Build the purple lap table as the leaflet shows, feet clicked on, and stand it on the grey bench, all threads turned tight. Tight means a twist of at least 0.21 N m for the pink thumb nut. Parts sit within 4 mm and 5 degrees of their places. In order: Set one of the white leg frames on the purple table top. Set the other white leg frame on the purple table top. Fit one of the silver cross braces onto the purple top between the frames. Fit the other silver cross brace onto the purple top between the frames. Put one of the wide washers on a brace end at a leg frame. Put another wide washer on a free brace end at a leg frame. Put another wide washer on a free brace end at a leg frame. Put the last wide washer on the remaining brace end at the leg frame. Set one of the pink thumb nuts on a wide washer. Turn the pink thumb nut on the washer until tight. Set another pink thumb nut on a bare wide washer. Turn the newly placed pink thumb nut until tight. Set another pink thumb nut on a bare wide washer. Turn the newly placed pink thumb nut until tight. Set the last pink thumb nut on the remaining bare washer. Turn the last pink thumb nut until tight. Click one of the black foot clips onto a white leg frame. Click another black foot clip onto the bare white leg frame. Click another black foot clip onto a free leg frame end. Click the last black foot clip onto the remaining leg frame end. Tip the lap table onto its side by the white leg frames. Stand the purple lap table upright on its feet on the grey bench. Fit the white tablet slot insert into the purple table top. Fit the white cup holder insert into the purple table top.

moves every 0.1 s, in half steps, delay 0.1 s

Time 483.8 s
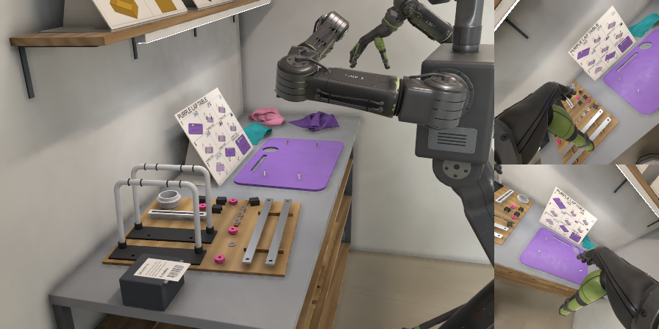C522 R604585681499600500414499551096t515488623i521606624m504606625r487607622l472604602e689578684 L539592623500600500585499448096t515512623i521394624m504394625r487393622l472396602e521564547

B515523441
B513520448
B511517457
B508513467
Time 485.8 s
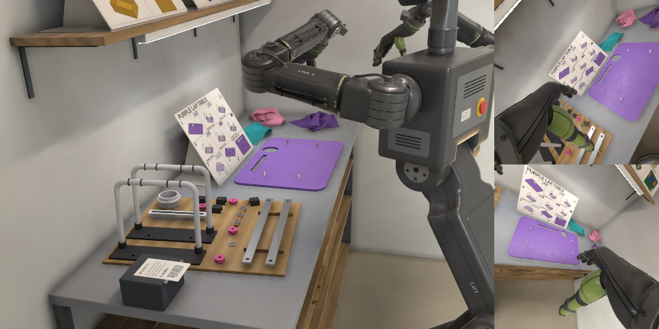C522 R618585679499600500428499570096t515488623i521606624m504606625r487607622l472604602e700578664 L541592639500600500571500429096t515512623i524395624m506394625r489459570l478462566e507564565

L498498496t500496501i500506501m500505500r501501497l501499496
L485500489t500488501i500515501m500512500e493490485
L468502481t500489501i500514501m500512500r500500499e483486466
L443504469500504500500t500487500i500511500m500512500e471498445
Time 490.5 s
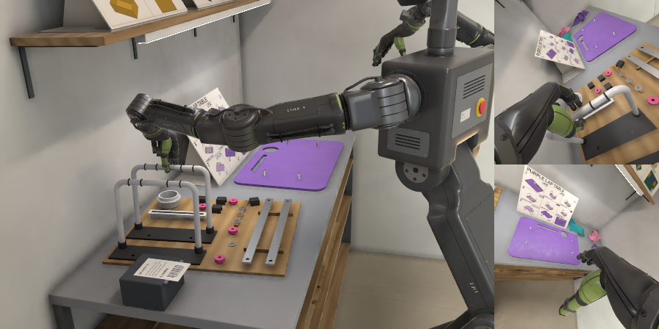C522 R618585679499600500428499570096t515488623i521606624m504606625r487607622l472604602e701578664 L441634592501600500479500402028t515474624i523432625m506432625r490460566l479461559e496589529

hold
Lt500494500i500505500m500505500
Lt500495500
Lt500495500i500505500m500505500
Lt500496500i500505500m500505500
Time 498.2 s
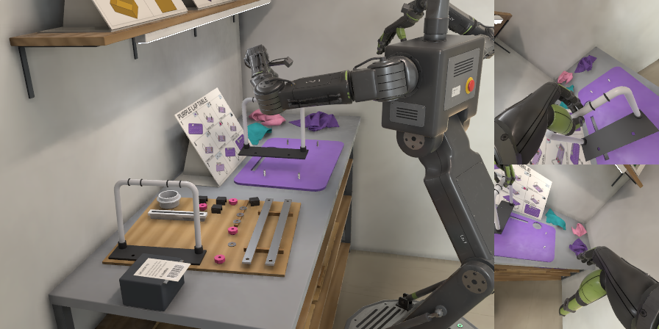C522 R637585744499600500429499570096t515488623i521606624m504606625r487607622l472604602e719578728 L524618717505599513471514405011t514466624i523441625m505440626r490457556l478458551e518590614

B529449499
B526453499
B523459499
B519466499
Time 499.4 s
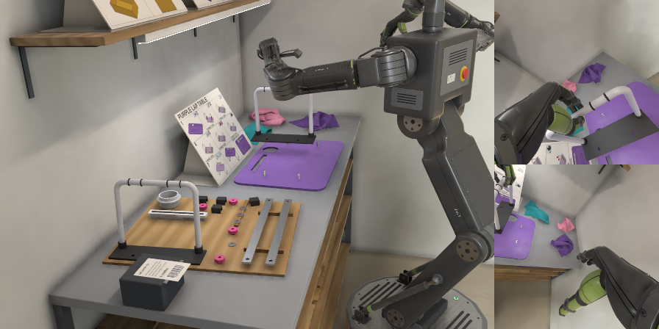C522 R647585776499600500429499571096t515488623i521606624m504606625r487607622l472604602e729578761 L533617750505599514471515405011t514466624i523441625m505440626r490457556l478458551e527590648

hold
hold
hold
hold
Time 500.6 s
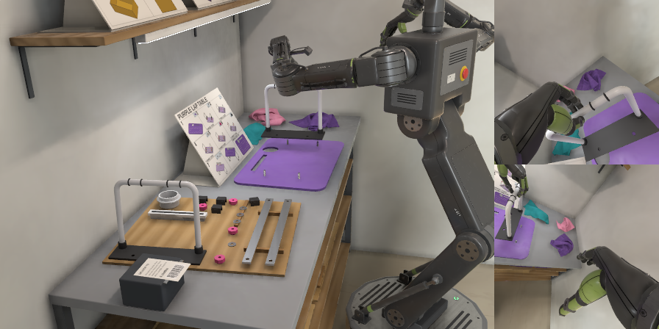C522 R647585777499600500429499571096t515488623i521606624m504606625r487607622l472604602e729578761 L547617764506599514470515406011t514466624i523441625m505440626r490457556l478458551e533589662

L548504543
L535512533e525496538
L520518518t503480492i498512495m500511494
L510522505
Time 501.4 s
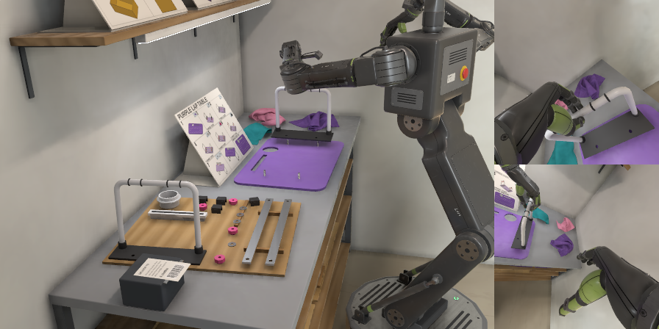C522 R647585777499600500429499571096t515488623i521606624m504606625r487607622l472604602e730578761 L556624773506599514469515406011t515467624i523442625m506441625r490457556l478458551e539591669

hold
hold
L501496494
L501498492
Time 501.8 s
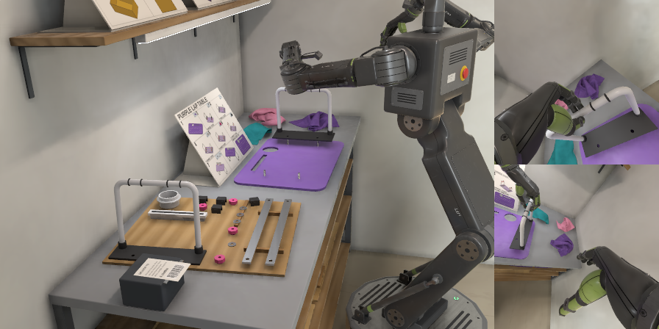C522 R647585777499600500429499571096t515488623i521606624m504606625r487607622l472604602e730578761 L556624773506599514468515406011t515467624i524442625m507441625r490457556l478458551e539591669

L501500490500498500500
L503500490
hold
hold
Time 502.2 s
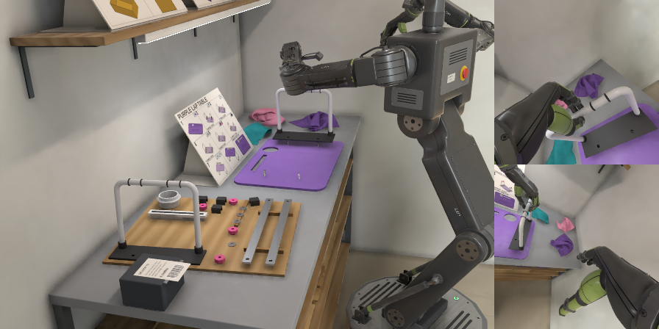C522 R647585777499600500429499571096t515488623i521606624m504606625r487607622l472604602e730578761 L556625772506599514469515406011t515467624i524442625m507441625r490457556l478458551e538592668

hold
L498496498
L498498496500498500500
L498500496500496500500
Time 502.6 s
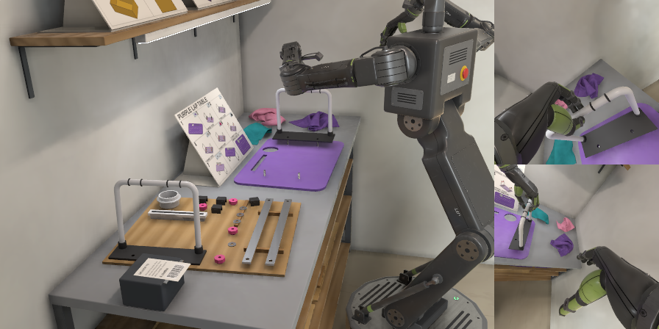C522 R647585777499600500429499571096t515488623i521606624m504606625r487607622l472604602e730578761 L556625772506599514470515406011t515467624i524442625m507441625r490457556l478458551e538592668

L498502496
L500502496
L500504496
L500504496
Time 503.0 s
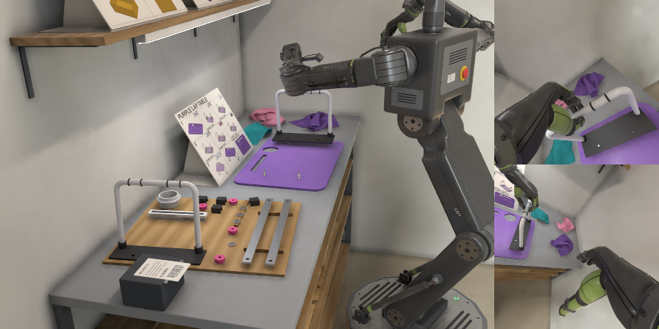C522 R647585777499600500429499571096t515488623i521606624m504606625r487607622l472604602e730578761 L556626772505599514471515405011t515467624i524442625m507441625r490457556l478458551e538593668

L500502496
L500500496
hold
hold
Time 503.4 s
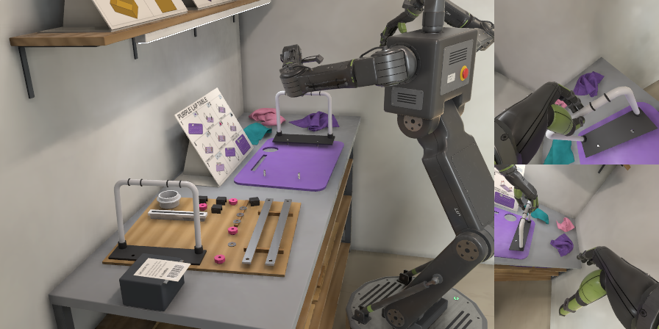C522 R647585777499600500429499571096t515488623i521606624m504606625r487607622l472604602e730578761 L555627772505599514471515405011t515467624i524442625m507441625r490457556l478458551e538593668

hold
L501504506496500502500
L505512513494500503500
L508514517491500505500
L508510519489500505500
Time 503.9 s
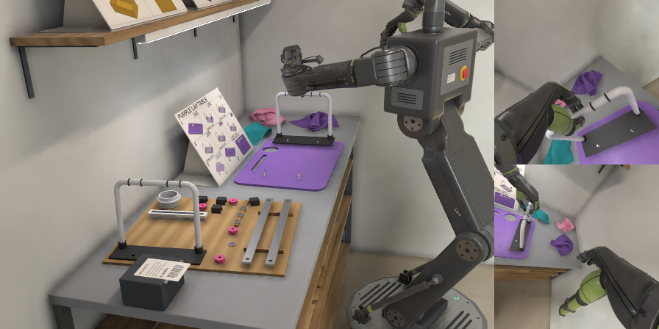C522 R647585777499600500429499571096t515488623i521606624m504606625r487607622l472604602e730578761 L556630774504599510471511405011t515467624i524442625m507441625r490457556l478458551e542593672

L508506519489498505500
R500498496 L508506517489498505500
L507502515491500505500
L505502513491500505500
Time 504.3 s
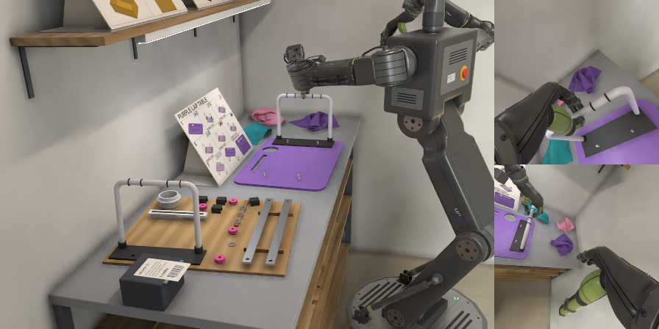C522 R647586777499600500429499571096t515488623i521606624m504606625r487607622l472604602e730578761 L558632778500600501471501404011t515467624i524441625m507441625r490457556l478458551e548590680

L505500509
L504498502498500502500e513488513
L500496498e505488507
hold
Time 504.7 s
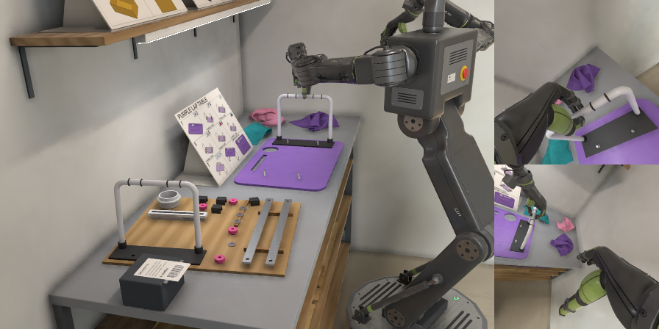C522 R647586777499600500429499571096t515488623i521606624m504606625r487607622l472604602e729578761 L559633780498600498471497404011t515467624i524441625m507441625r490457556l478458551e551587683

hold
L500498496t503483495i498508498m499508497
Lt501494498i499503499m500503499
Lt500501500i500499500m500499500
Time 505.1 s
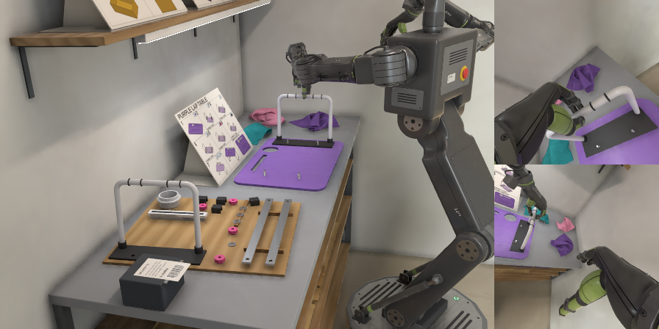C522 R647586777499600500429499571096t515488623i521606624m504606625r487607622l472604602e729578761 L559633780498600498471497404011t515467624i524441625m506440625r490457556l478458551e551587683

Lt500503500i500497500m500497500
Lt500505500i500495500m500495500
Lt500510500i500490500m500489500r500502503l500501501
Lt500507500m500492500r500501503l501502505
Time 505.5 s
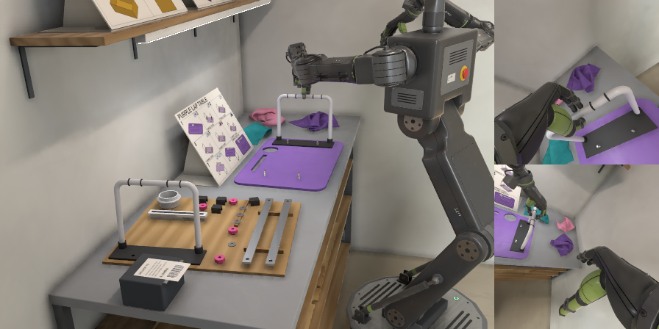C522 R647586777499600500429499571096t515488623i521606624m504606625r487607622l472604602e729578761 L559633780498600498471497404023t515473624i524435625m507435625r490457557l478459551e551587683

Lr500502507l500501504
Ll500501503
Lr500500504l500500502
L500494496r500500502
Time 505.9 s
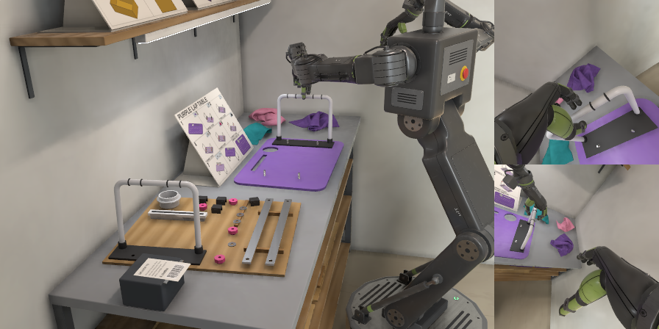C522 R647586777499600500429499571096t515488623i521606624m504606625r487607622l472604602e729578761 L559633780498600498471497404032t515477624i524429625m506430625r490459563l478460556e551587683

L500480496r500500502l500500502
L500462496e500474504
L497448490500498500500l500500502e492466497
L488444479500492500500r500501501
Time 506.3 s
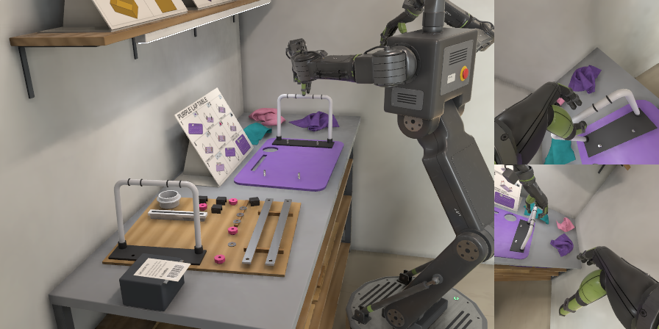C522 R647586777499600500429499571096t515488623i521606624m504606625r487607622l472604602e729578761 L558626780498600498471497404033t515477624i524429625m506430625r490459565l478460558e550583682

L472454453500482498500l501500501
L458468430500472498500
L449480417500466500500l501501501
L446488413500462500500e441488420
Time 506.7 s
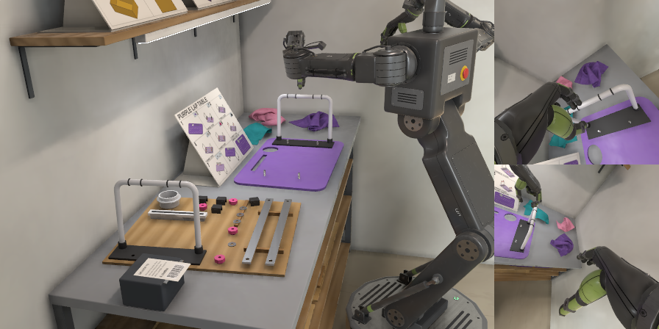C522 R647586777499600500429499571096t515488623i521606624m504606625r487607622l472604602e730578761 L550619767498600498491498400033t515477624i524429625m506430625r490460566l479461559e537580669

L446492413500462498500e447488417
L448492413498464498500
L448496413498464500500
L446496413500462500500
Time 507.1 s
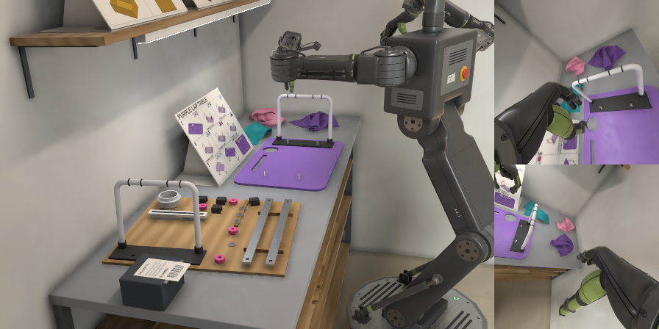C522 R647585777499600500429499571096t515488623i521606624m504606625r487607622l472604602e729578761 L538618748499600497519498402033t515477624i524429625m506430625r490460566l479461560e527578650

L446498413500462498500
L446496413498462498500
L446498413498462500500e487490428
L446498415500464500500
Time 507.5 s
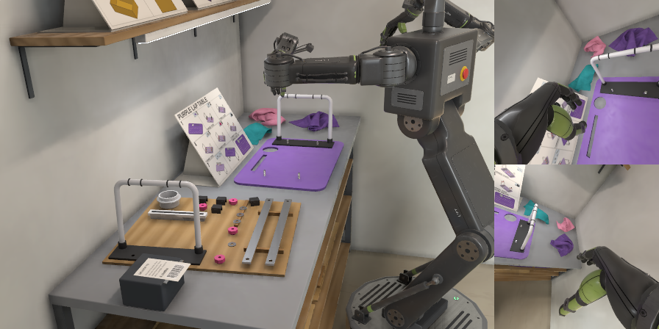C522 R647585777499600500429499571096t515488623i521606624m504606625r487607622l472604602e729578761 L526618729501600497547497412033t515477624i524429625m506430625r490460566l479461560e523577632

L446496415500464500500
L446498415498462500500
L446498415498462500500
L447498417500464500500
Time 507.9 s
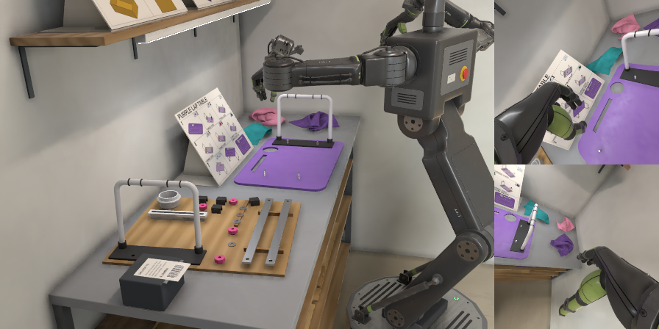C522 R647585777499600500429499571096t515488623i521606624m504606625r487607622l472604602e729578761 L513618710501600498571497429033t515477624i524429625m506430625r490460566l479461560e522578617

L451498421500466500500
L459498428498468500500e506492452
L463498440498472500500
L469498449500474500500
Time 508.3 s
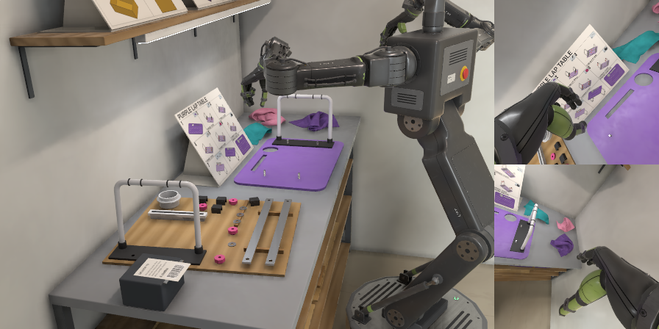C522 R647585777499600500429499571096t515488623i521606624m504606625r487607622l472604602e730578761 L503617695502600498586497448033t515477624i524429625m506430625r490460566l479461560e524577605

L470500451500474500500
L474500455500472502500
L490502481500472502500
L507504509500474500500
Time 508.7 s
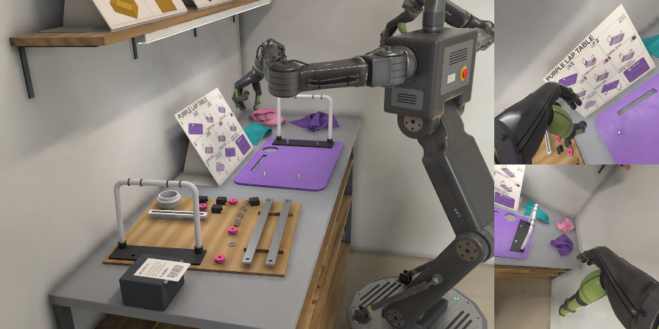C522 R647585777499600500429499571096t515488623i521606624m504606625r487607622l472604602e730578761 L498618687502600499595498468033t515477624i524429625m506430625r490460566l479461560e525577602

L518504528498484500500
L521502532
L518500524
L511500511500500500500
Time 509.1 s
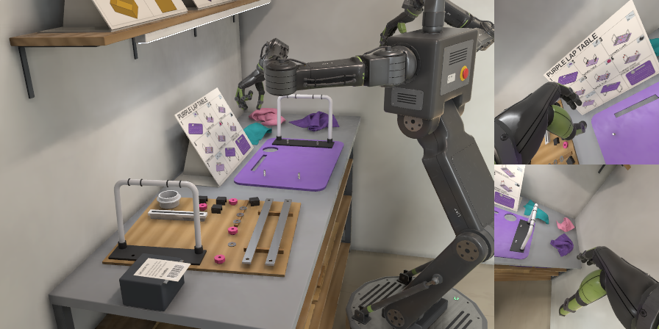C522 R647586777499600500429499571096t515488623i521606624m504606625r487607622l472604602e730578761 L502619693502600498597498475033t515477624i524429625m506430625r490460566l479461560e523578610

L506498503
hold
hold
hold
hold
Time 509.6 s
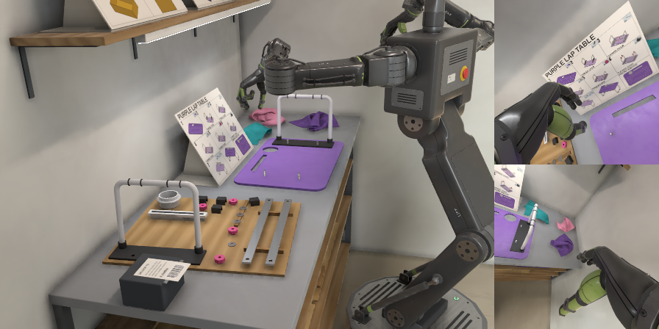C522 R647585777499600500429499571096t515488623i521606624m504606625r487607622l472604602e730578761 L503619694502600498597497475033t515477624i524429625m506430625r490460566l479461560e523578610

hold
hold
L502498498
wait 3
L500498498 B498503500
B493512500
B486525500
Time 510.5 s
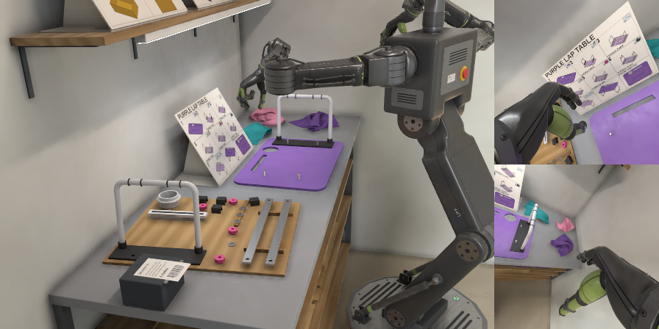C522 R647586777499600500429500571096t515488623i521606624m504606625r487607622l472604602e729578758 L503619693502600498597497475033t515477624i524429625m506430625r490460566l479461560e522578608

B480537500
B475545500
B472549501
B472550501
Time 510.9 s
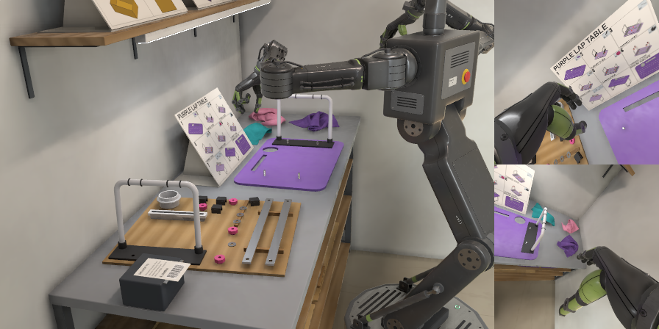C522 R642585756499600500429499571096t515488623i521606624m504606625r487607622l472604602e723578738 L497619673502600498597497475033t515477624i524429625m506430625r490460566l479461560e516578586

B475546500
B480537499
B485526500
B492514501
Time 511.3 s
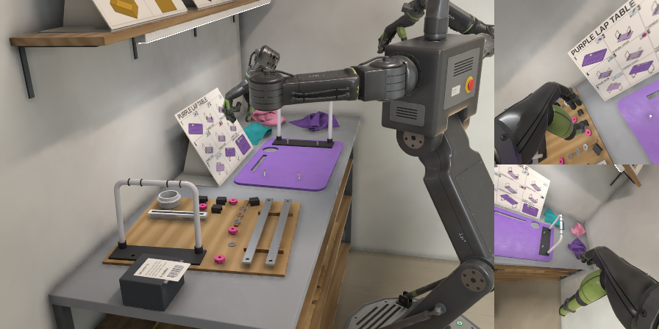C522 R635585735499600501429499571096t515488623i521606624m504606625r487607622l472604602e718578719 L490619652502600499597497475033t515477624i524429625m506430625r490460566l479461560e511578569

hold
hold
hold
hold
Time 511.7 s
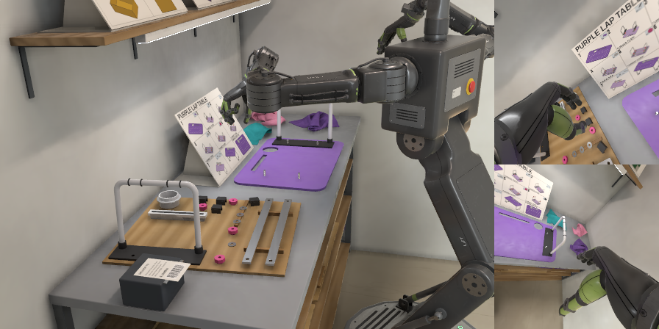C522 R635586735499600500429499571096t515488623i521606624m504606625r487607622l472604602e717578718 L491619652502600498597498475033t515477624i524429625m506430625r490460566l479461560e510578568

hold
hold
L500498496
hold
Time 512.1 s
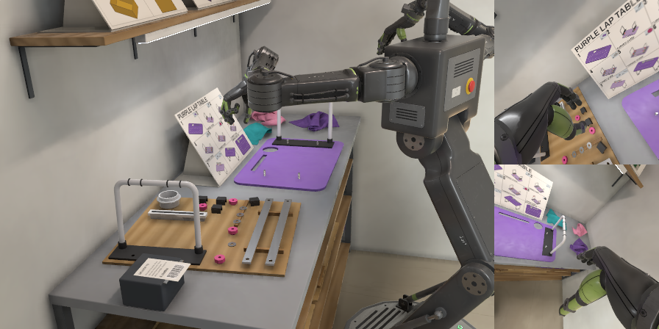C522 R635585734499600500429499571096t515488623i521606624m504606625r487607622l472604602e717578718 L490619650502600498597497475033t515477624i524429625m506430625r490460566l479461560e511578568

hold
hold
L492498481
L480498460500498500500
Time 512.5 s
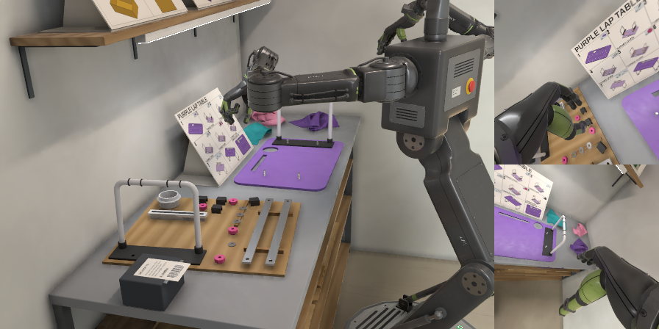C522 R635586734499600500429499571096t515488623i521606624m504606625r487607622l472604602e717578718 L490619651502600498597497475033t515477624i524429625m506430625r490460566l479461560e511578566

L466498439500492500500
L455498423502486500500
L449498419502476500500
L449498419500468500500
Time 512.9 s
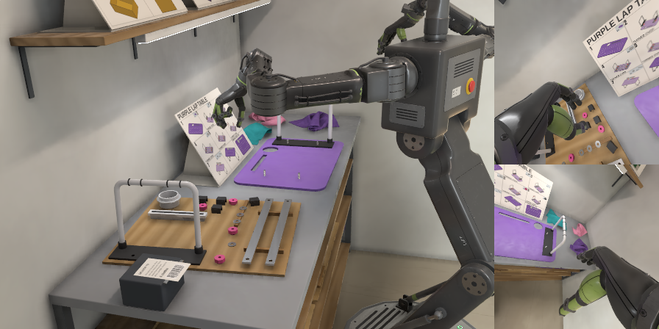C522 R635585734499600500429499571096t515488623i521606624m504606625r487607622l472604602e717578718 L481619637502600499599498483033t515477624i524429625m506430625r490460566l479461560e514578555

L453496425500466500500
L456496432500464502500
L460496436500462502500
L462496438500464500500e503494488
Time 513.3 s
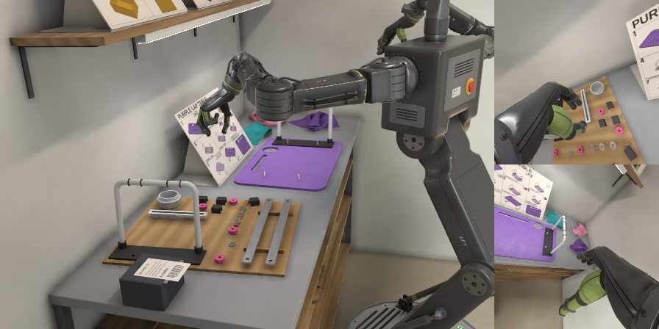C522 R635585734499600500429499571096t515488623i521606624m504606625r487607622l472604602e717578718 L471619621502600500599498510033t515477624i524429625m506430625r490460566l479461560e516578548

L463496440498464500500e505492490
L463496442500464502500
L463498440500462502500
L465498441500462500500
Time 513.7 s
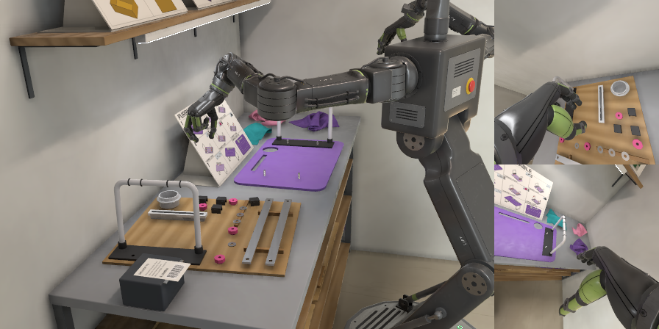C522 R635585734499600500429499571096t515488623i521606624m504606625r487607622l472604602e717577718 L462618608502600500593498537033t515477624i524429625m506430625r490460566l479461560e517577546

L465496443500464500500
L465496443500464502500
L465496443498464502500
L465496443498464502500
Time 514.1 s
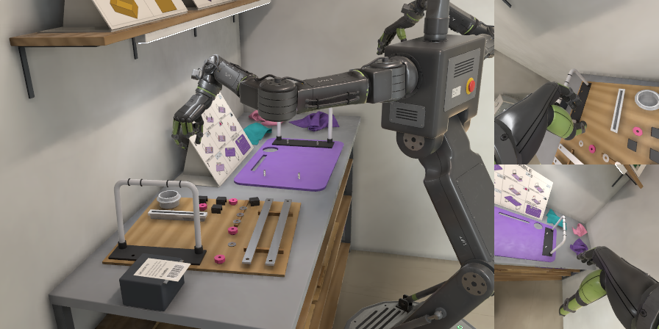C522 R634585734499600500429499571096t515488623i521606624m504606625r487607622l472604602e717577718 L454618595502600501578498562033t515477624i524429625m506430625r490460566l479461560e517578547

L465496445500464502500
L465496443500464500500
L465496443500464500500
L465496443500464502500e490494521
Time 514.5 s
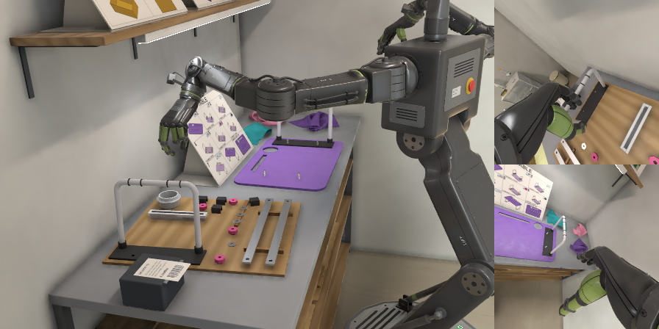C522 R634585734499600500429499571096t515488623i521606624m504606625r487607622l472604602e717577718 L446618583502600501558498581033t515477624i524429625m506430625r490460566l479461560e515578550

Re498504502 L465498443500464502500e489492527
L467502445498464502500e489496533
L471506449498468502500
L474510455500472502500
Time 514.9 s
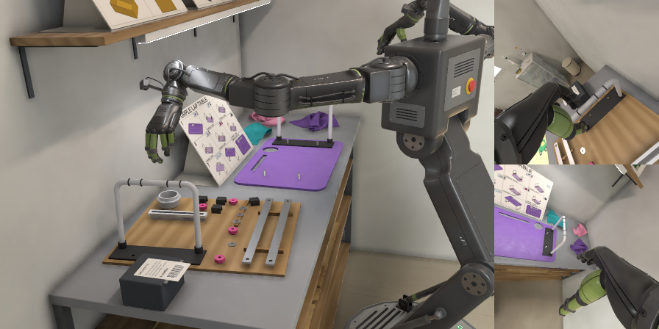C522 R634585734499600500429499571096t515488623i521606624m504606625r487607622l472604602e717578718 L438619570501600501534499594033t515477624i524429625m506430625r490460566l479461560e513577557

L483516468500480502500
L492520481498488502500
L497516490
L500508496500498500500
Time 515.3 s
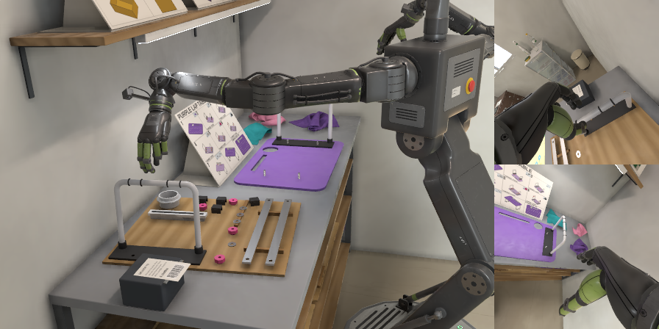C522 R634585734499600500429499571096t515488623i521606624m504606625r487607622l472604602e717578718 L434623564500600501521499598033t515477624i524429625m506430625r490460566l479461560e512578562

hold
L504500500
hold
hold
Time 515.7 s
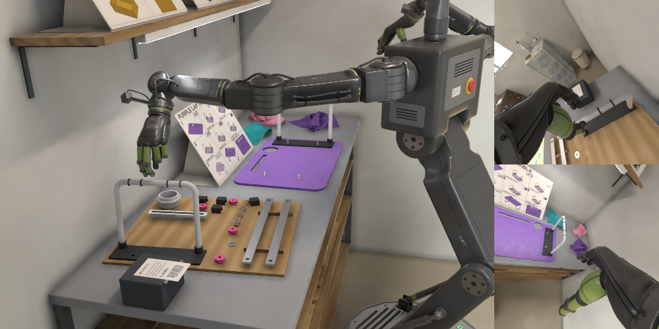C522 R634585734499600500429499571096t515488623i521606624m504606625r487607622l472604602e717578718 L434624564501600501520499598033t515477624i524429625m506430625r490460566l479461560e512578562

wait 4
L504496500
hold
L502496498
hold
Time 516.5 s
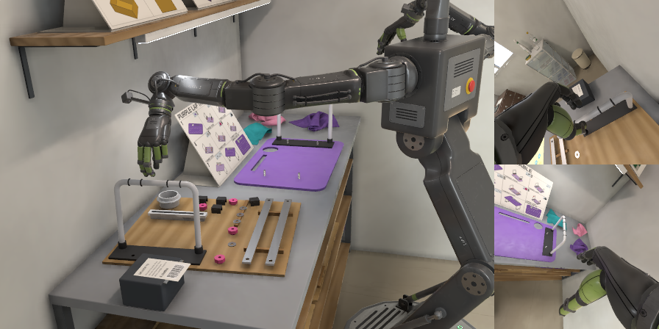C522 R634585734499600500429499571096t515488623i521606624m504606625r487607622l472604602e717578718 L434624564501600501520499598033t515477624i524429625m506430625r490460566l479461560e512578562

L502508500t500498500i500502500m500502500
L504526502t501491498i499505499m500505498r500499498l500499498
L504536502500500502500t500496500i500502500m500502500r500499500l500500499
L502534500t501489498i499505499m500505499r500499498l500500498
